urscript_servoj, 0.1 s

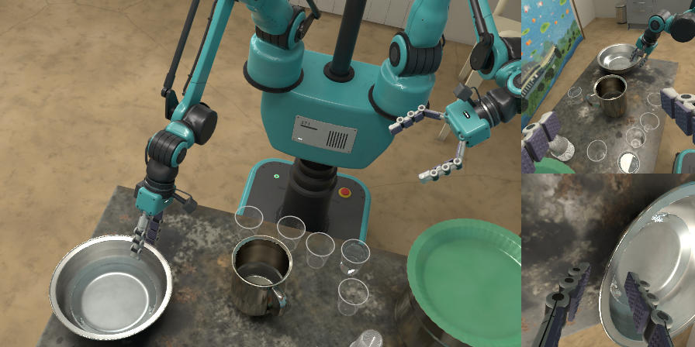R joints 15 43 145 0 66 90, 641 -344 76, 39 -10 -91, 88 -24 40, 45. L joints 25 0 113 61 85 95, 510 158 421, 45 -75 -49, -85 -53 3, 116. Torso joints 125. Camera 1423 -15 1312, -66 -7 -75, -22 97 10
servoj([0.2679, 0.7494, 2.5355, 0.0076, 1.1518, 1.5685]) # right
rq_move(155) # right
servoj([0.4428, -0.0008, 1.9734, 1.0615, 1.4833, 1.6533]) # left
rq_move(0) # left
set_torso([0.125])

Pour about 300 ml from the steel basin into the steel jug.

servoj([0.2679, 0.8200, 2.5633, 0.0075, 1.1527, 1.5686]) # right
servoj([0.4434, -0.0012, 1.9737, 1.0622, 1.4843, 1.6529]) # left
